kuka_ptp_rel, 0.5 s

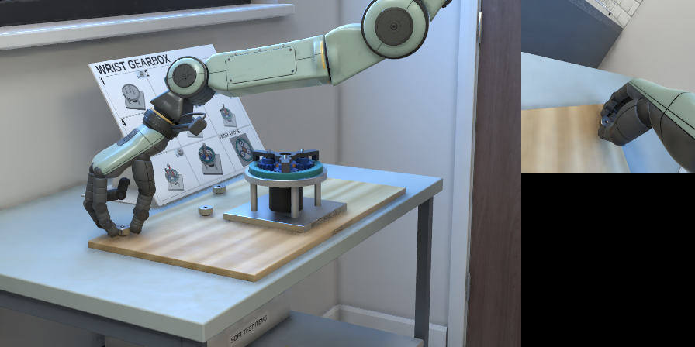R joints -28 27 54 22 -48 -38, 623 373 32, 1 2 -100, 57 82 2, 19, tips 19 36 149, 31 75 150, 8 74 150, -13 48 80. Torso joints 780. Camera -422 1288 451, 62 -75 -24, -78 -63 -2

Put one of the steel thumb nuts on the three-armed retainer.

PTP_REL {A1 -0.01, A2 0.07, A3 -0.66, A4 0.21, A5 0.58, A6 -0.32}
GRIP(1.9)
SET_thumb({thumb_x 0.9, thumb_y 14.7, thumb_z -4.2})
SET_index({index_x -1.3, index_y -7.6, index_z -2.1})
SET_middle({middle_x -1.1, middle_y -7.7, middle_z -3.0})
SET_ring({ring_x -0.5, ring_y 0.1, ring_z -5.6})
SET_torso({t1 17.3})
